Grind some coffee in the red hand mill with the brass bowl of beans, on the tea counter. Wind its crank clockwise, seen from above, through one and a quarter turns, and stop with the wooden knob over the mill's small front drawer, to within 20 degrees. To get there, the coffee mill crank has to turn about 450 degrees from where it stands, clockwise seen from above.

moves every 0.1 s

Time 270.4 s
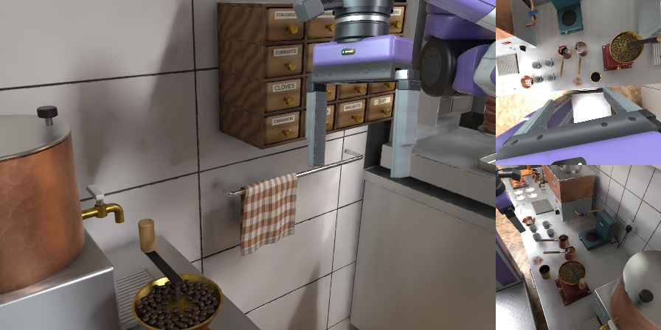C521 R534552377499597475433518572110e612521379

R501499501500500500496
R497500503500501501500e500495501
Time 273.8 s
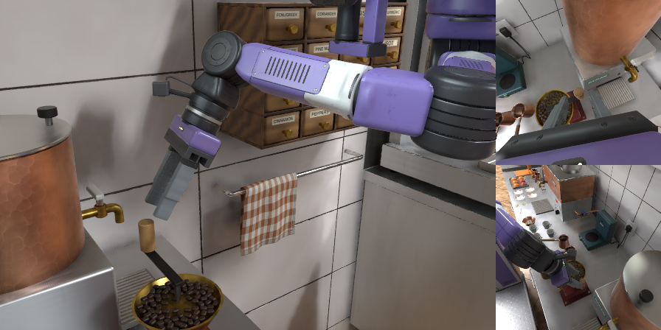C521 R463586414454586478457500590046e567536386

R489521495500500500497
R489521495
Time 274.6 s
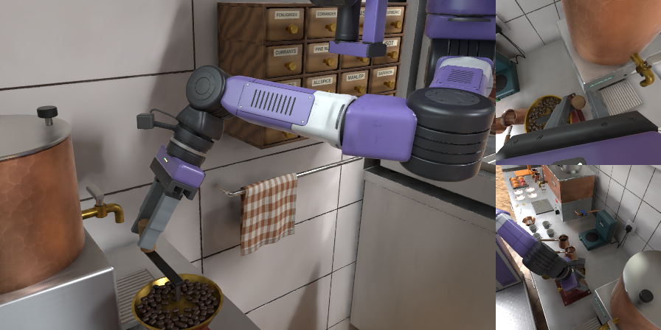C521 R457597411454586478457500590040e564543387

hold
R501499500500500500497
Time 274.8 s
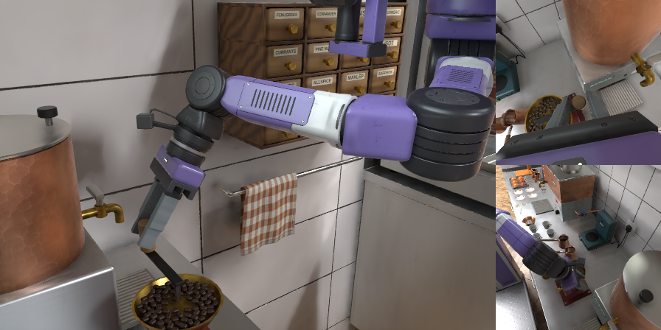C521 R457597411454586478457500590037e564543387

hold
R501498501500500500497
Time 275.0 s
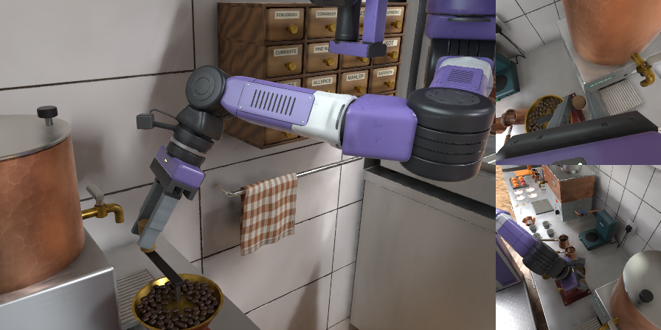C521 R457597411454586478457500590034e564543387

R501498501
R501498501500500500497
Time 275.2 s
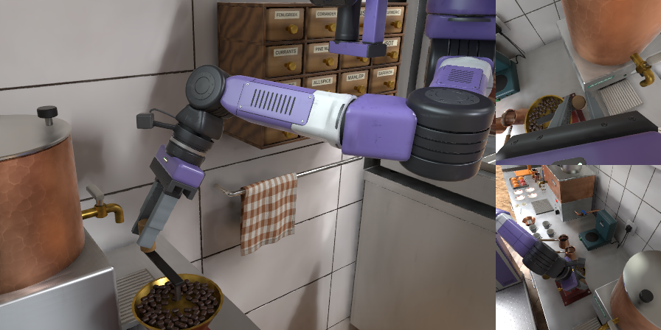C521 R457597411454586478457500590031e564543387

R501499500
R501499500500500500497
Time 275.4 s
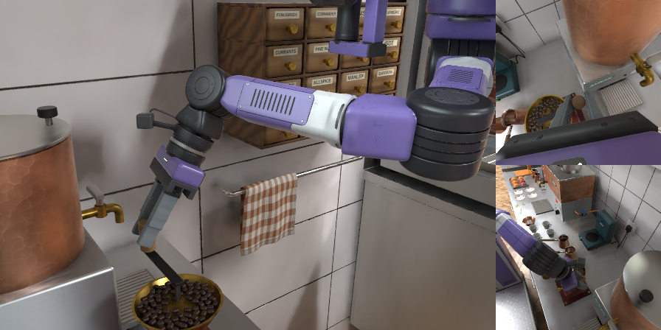C521 R457597411454586479457500590029e564543387

hold
R501499499500499500497
hold
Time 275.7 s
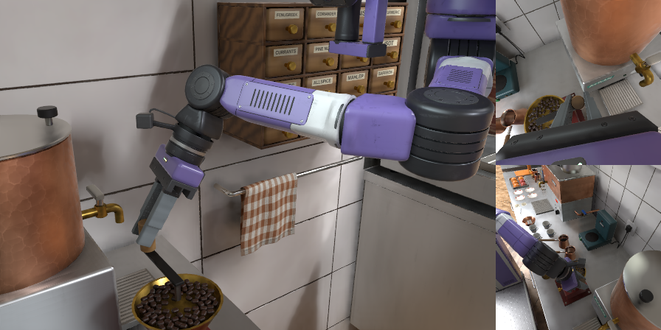C521 R457597412454586478457500590026e564543388

hold
hold
R505499502500500500500
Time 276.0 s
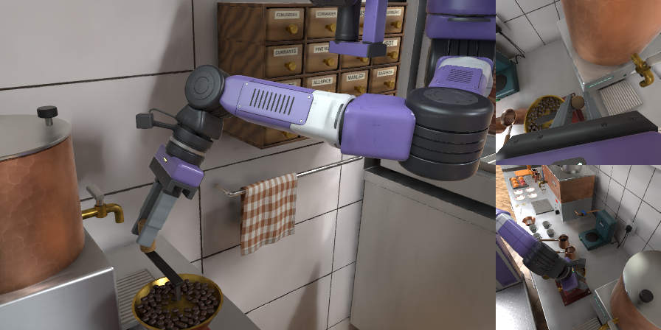C521 R457597412454586478457500590026e564543388

R511499506
R522499511
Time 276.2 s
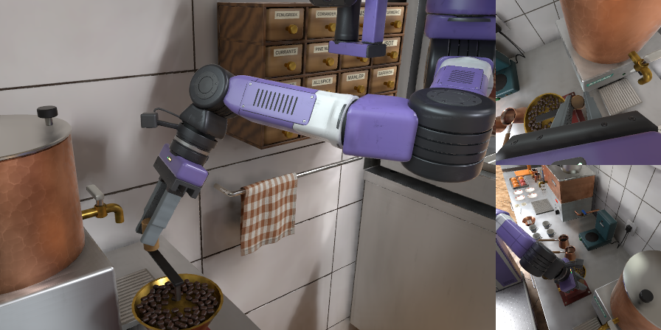C521 R459597413454586478458500591026e565543387

R532499513e516498493
R540499510501499499500
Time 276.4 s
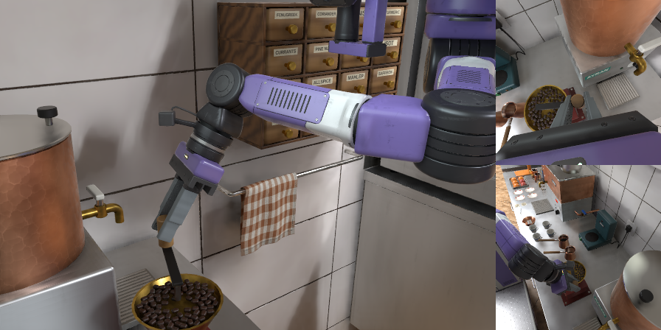C521 R466597416454586478457500591026e569543385

R546499505501498498500
R548499498501497498500
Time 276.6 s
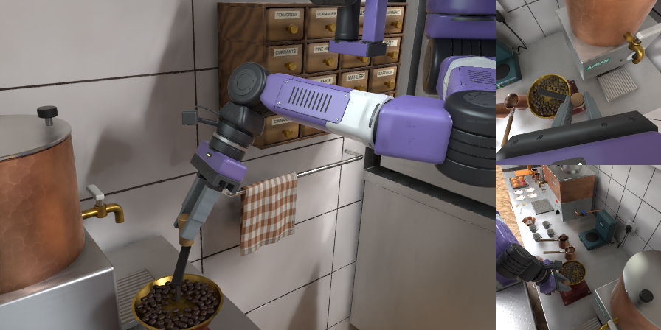C521 R476597417455586478457500590026e575543383

R547499490501495498500
R545499483501494498500
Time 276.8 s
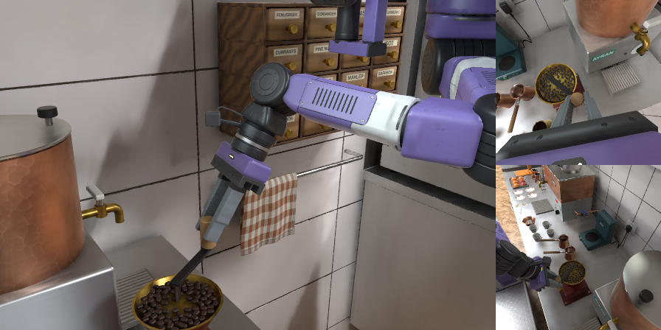C521 R486597415456587477454500589026e583543381

R541499477501494499500
R534499469501493499500
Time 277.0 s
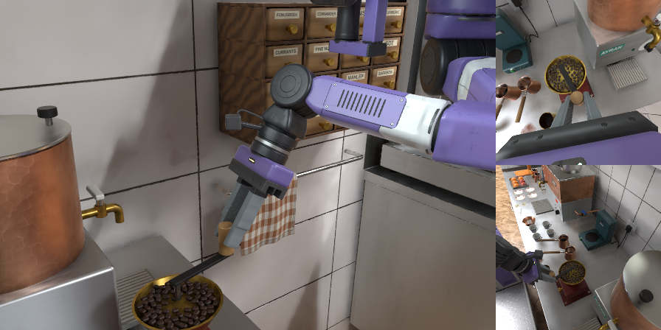C521 R494597409457587475450500587026e592544379

R528499465500492499500
R520499460500492499500
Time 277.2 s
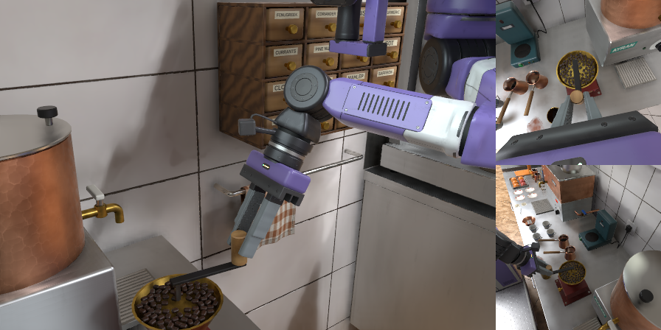C521 R499597401459587473446500584025e600544378

R512498456500492500500
R503498455500493500500
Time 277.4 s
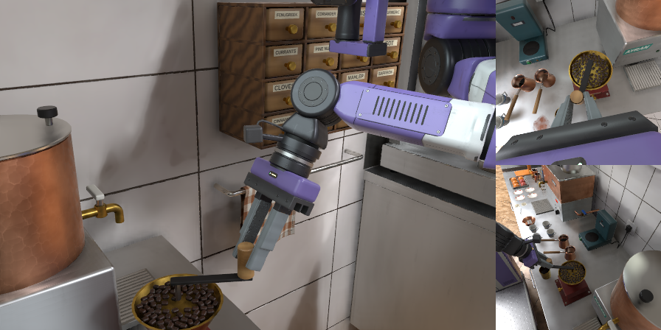C521 R501597392460587471442500581026e605544378

R495498454499494500500
R487498456499496501500
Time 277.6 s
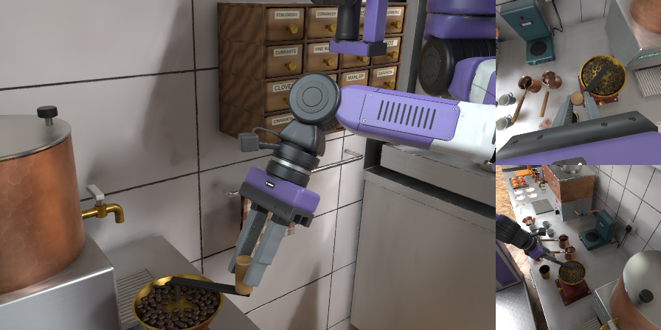C521 R499597383461587470439500579026e607543378

R480498458e490498500
R473498463499498501500e481497500
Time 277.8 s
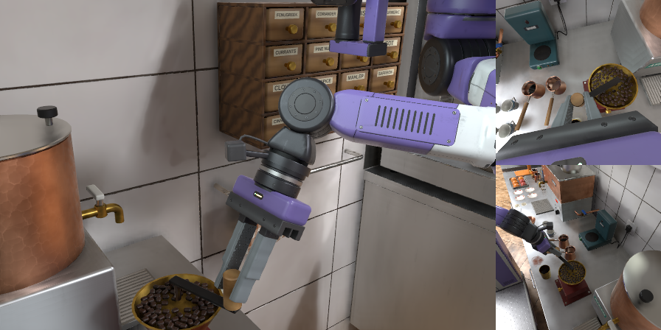C521 R494597374462587469438500578025e605543378

R467498468e473498501
R461498474499500502500e469497502
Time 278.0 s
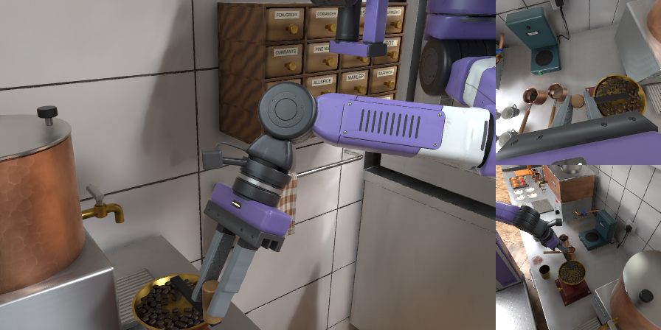C521 R486597368462587469437500578026e599542378

R457498481498501502500e465498504
R456498490498503502500
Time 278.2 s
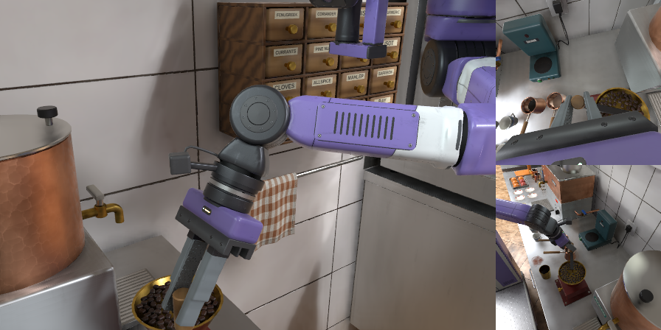C521 R477597364460587469439500579026e591541379

R454498497499503502500
R455498506499503502500
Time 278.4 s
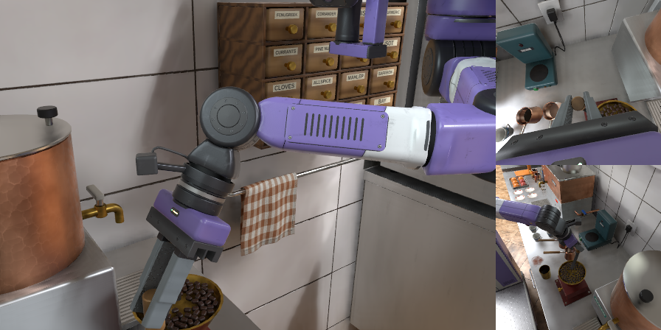C521 R466597364459586470440500580025e582542381

R457498514499505501500
R461499523499505501500
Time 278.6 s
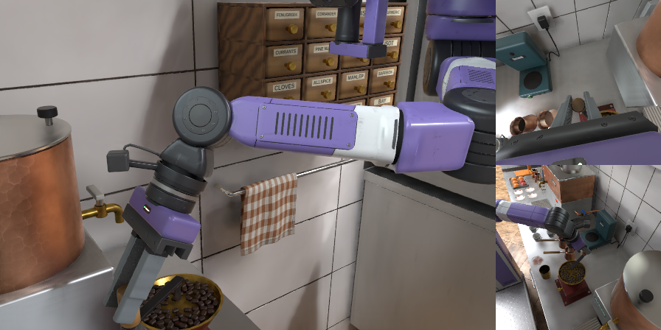C521 R458597367458586471444500583026e574542383

R465499530499504501500
R472499537500505501500e476497511
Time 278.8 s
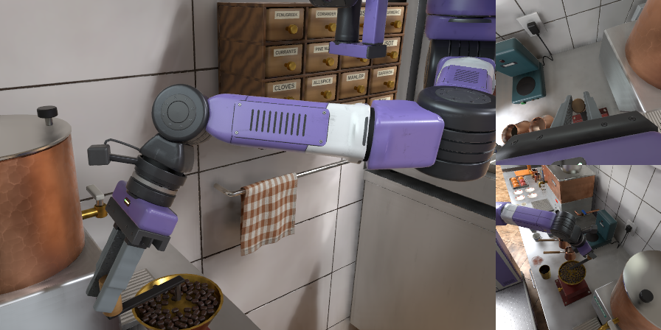C521 R450597373457586472446500584026e567542386

R478498542500505501500
R486498546500505501500
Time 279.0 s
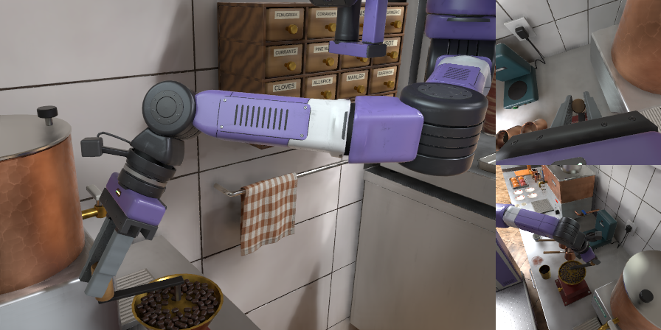C521 R446597382455586474449500586025e562541388

R495498549500505500500
R504498547500504500500
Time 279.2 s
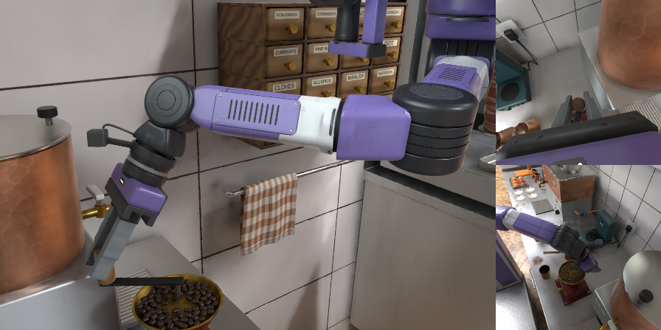C521 R445597391454585475453500588026e560541389

R511498547500504500500
R519499544501503499500
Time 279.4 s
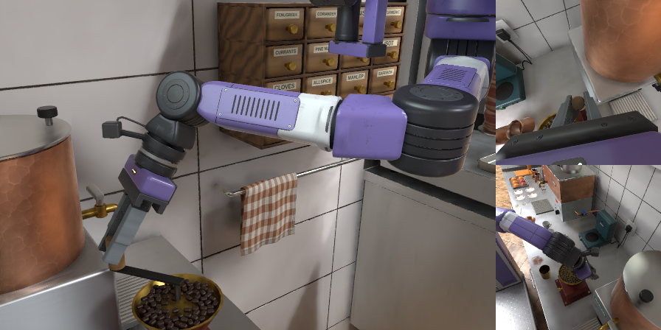C521 R448597401454585477455500589026e560542389

R526499540501503499500e509497495
R534499535
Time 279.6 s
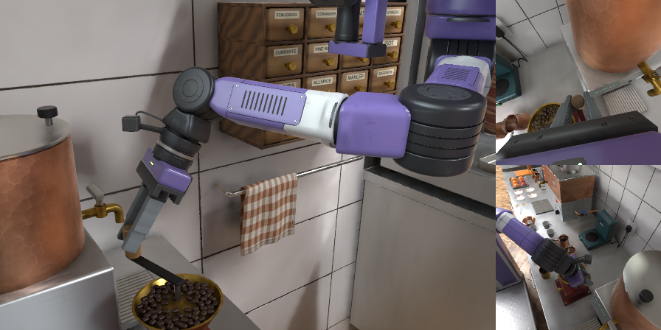C521 R454597409453586478457500590026e562541388

R539499529501501499500
R544499521501500498500
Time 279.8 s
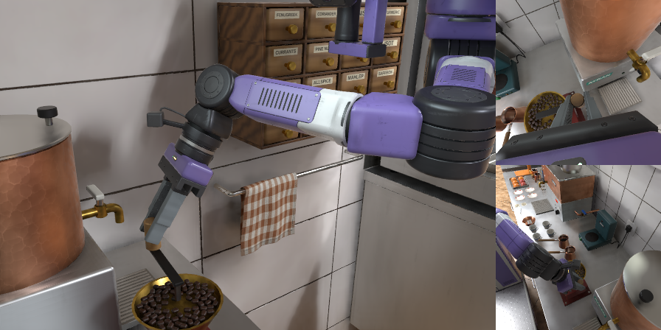C521 R462597415453586478458500591026e566542386

R547499514
R549499504501498498500
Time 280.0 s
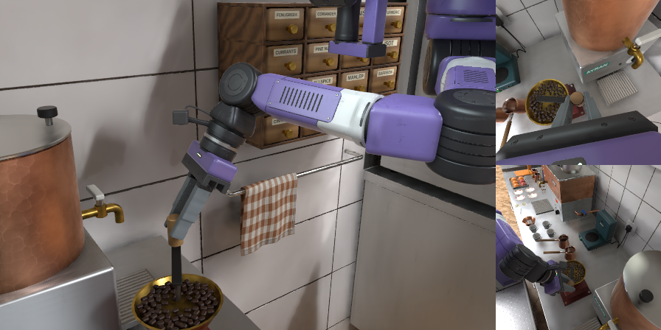C521 R472597417453586478458500591026e572542384

R549499496501496498500
R547499487501494498500
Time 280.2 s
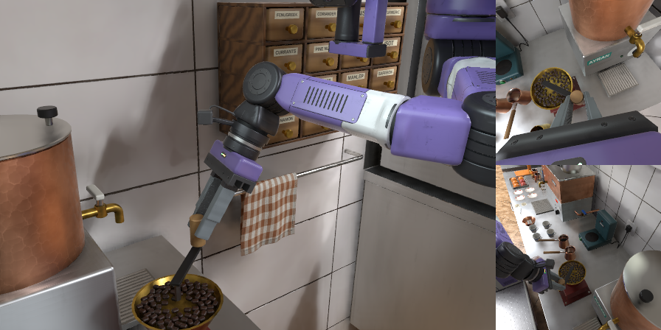C521 R482597417455586478455500590025e580543382

R542499480501494498500
R534499478501494498500
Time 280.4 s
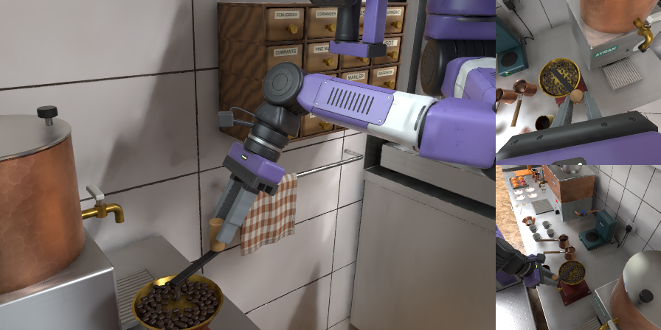C521 R491597413456587477453499588026e588543380

R524499478500494499500
R515500485500496500500
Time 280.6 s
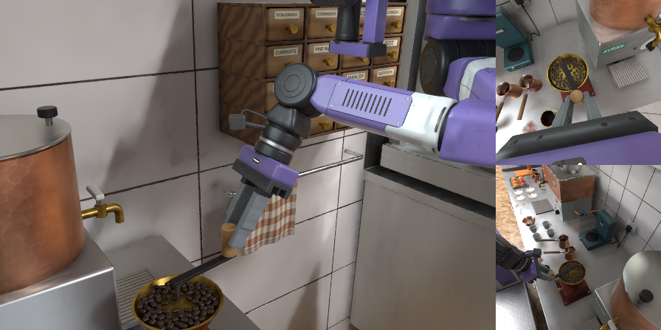C521 R495597409457587475450500586026e594543379

R509500489500497500500
R505499493
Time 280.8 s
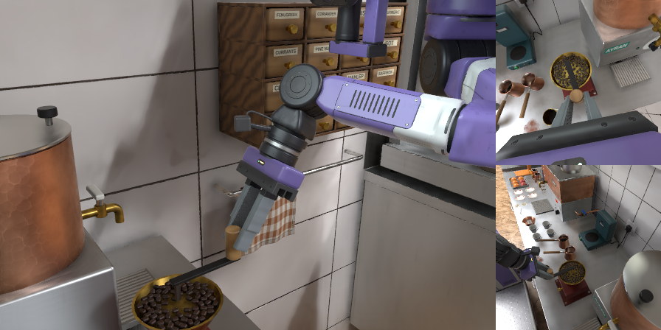C521 R496597408457587475449500586026e597543378

R502499496500498499500
hold
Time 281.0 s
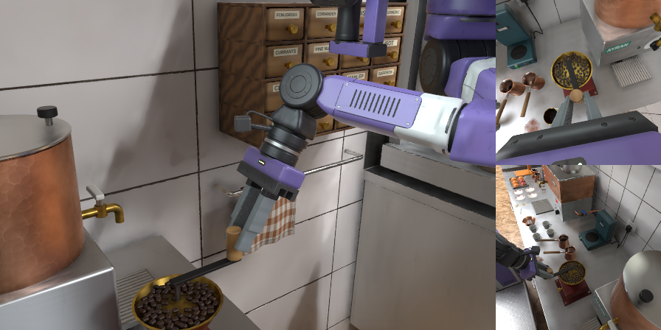C521 R496597407458587475448500586026e597543378

hold
R500500498500499500518
hold
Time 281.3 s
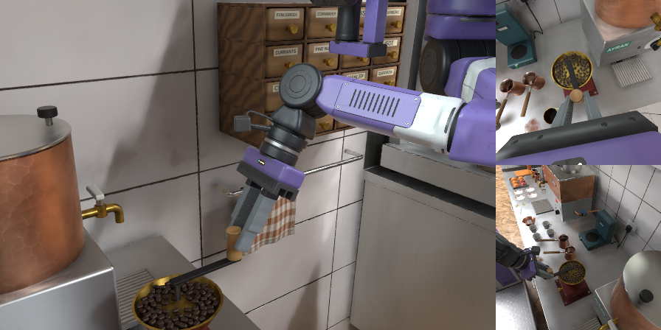C521 R496597407458587475448500586026e596543378

hold
hold
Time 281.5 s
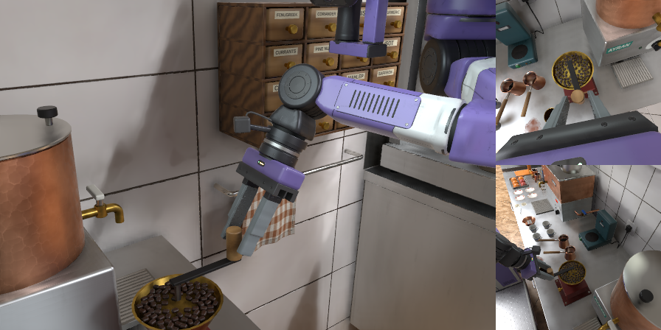C521 R496597407458587474448500585044e597543378

hold
R501498500
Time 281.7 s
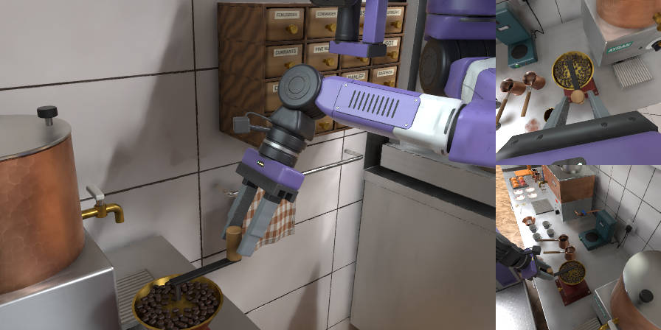C521 R496597407458587474448500585044e596543378

R502496501500500500509
R504491502
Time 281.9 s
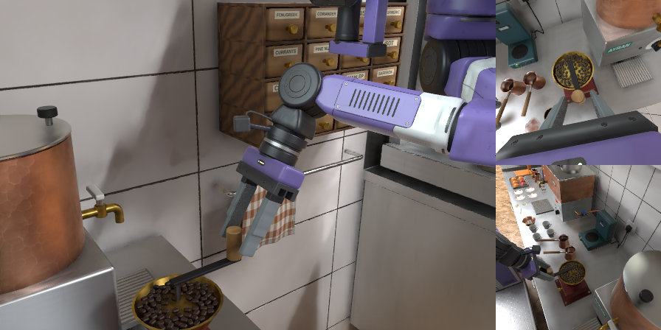C521 R497596407459587474448500585053e597543378

R507483504500500500509
R510473507e505480498
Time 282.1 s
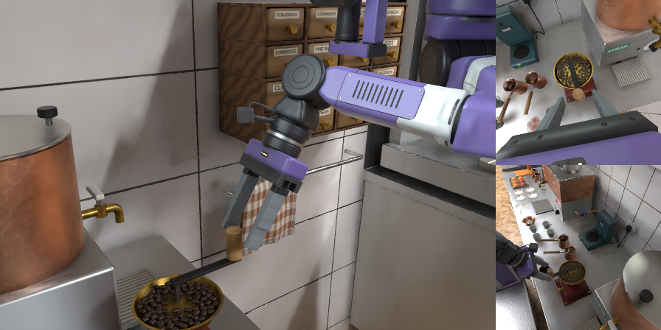C521 R498592408458587475448500585062e597541378

R514463509500500500509
R517457510
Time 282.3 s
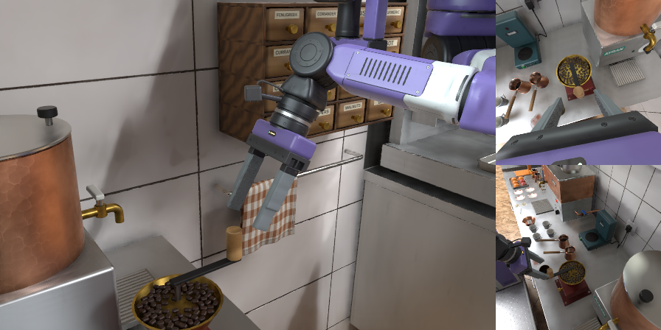C521 R501583410458587474448500585071e598535378

R515462509500500500509
R510473506
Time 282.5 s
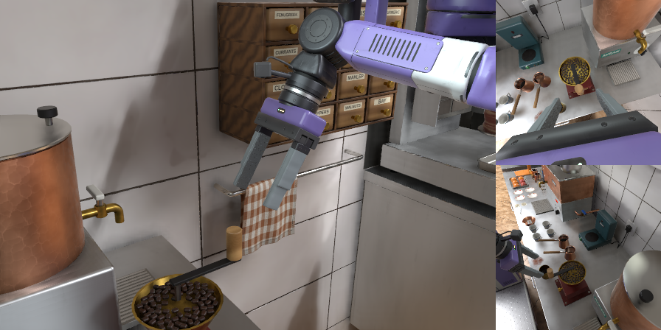C521 R504576411458587474448500585080e600530378

R506485504
hold
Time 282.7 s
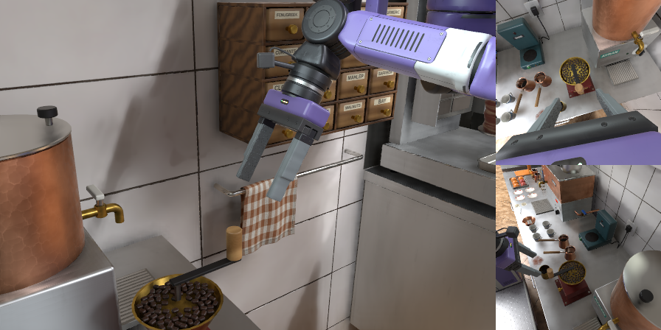C521 R505574412458587474448500585080e600528378

hold
hold
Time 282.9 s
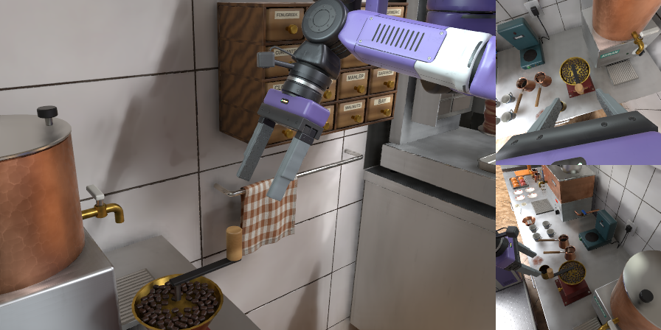C521 R505574412458587474448500585080e600527378

hold
hold
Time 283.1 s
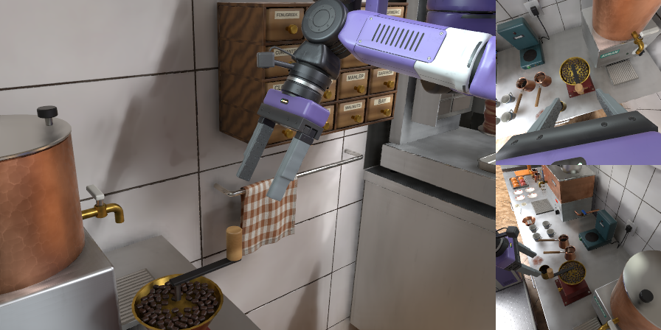C521 R505574412458587474448500585080e600527378

hold
hold
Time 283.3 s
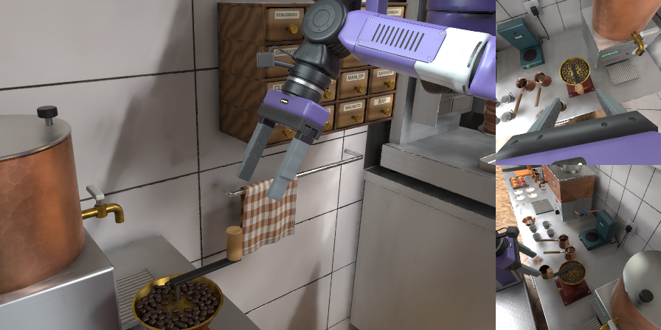C521 R505574412458587474448500585080e600527378

hold
hold
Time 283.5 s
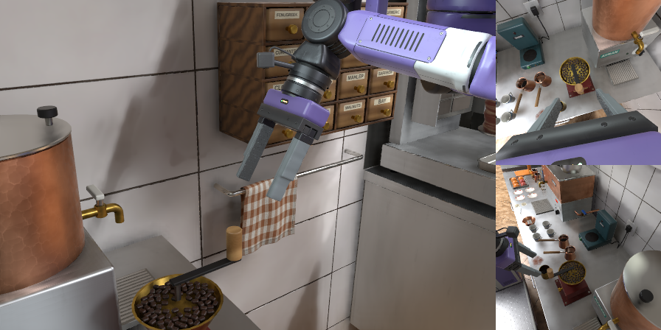C521 R505574412458587474448500585080e600527378

done
